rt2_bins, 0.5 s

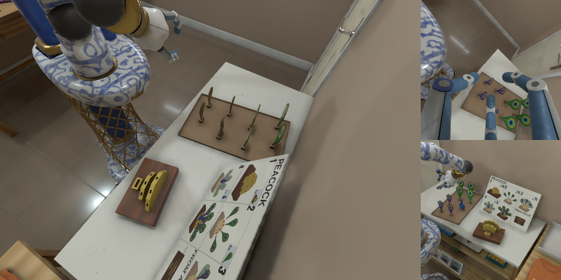R 363 123 348, -23 70 -67, 92 39 10, 48, tips 0 -32 146, 28 16 146, -28 16 146. Base. Camera 770 -212 669, -30 42 -85, 77 64 4

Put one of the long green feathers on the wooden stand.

0 128 128 128 128 128 128 168 128 128 128 128 128 128 128 128 128 127 222 147
